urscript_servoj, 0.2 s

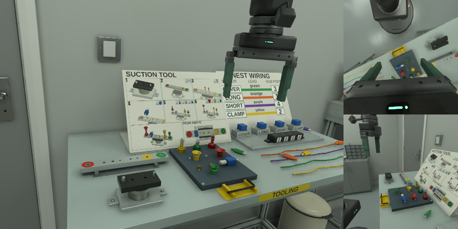R joints -23 -3 88 0 95 23, 355 55 277, 0 0 -100, 0 100 0, 110. Torso joints 374. Base. Camera -126 253 364, 96 -5 -29, -3 -100 7
servoj([-0.4084, -0.0491, 1.5386, 0.0004, 1.6519, 0.4086])
rq_move(0)
set_torso([0.374])
set_base([0.000, 0.000, 0.0000])

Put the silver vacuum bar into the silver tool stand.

servoj([-0.4103, -0.0492, 1.5392, -0.0003, 1.6516, 0.4103])
set_base([-0.013, 0.015, 0.0697])
